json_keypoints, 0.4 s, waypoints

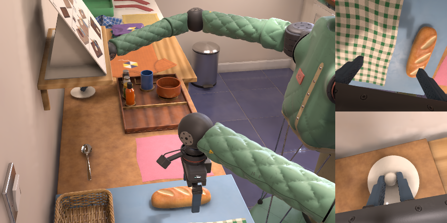R 1008 -413 35, 57 3 -82, 6 -100 0, 24. L 667 429 162, 0 0 -100, 0 -100 0, 110. Base. Camera 850 1158 915, -13 -83 -55, -99 14 2
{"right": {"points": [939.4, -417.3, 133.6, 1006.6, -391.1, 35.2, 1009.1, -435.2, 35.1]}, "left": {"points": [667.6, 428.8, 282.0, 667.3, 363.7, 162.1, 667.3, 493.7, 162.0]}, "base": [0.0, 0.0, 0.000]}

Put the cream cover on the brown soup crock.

{"right": {"points": [918.6, -411.6, 163.8, 986.0, -389.4, 65.3, 988.0, -425.8, 65.2]}, "left": {"points": [668.3, 428.7, 281.7, 667.9, 363.5, 161.8, 667.9, 493.5, 161.6]}}
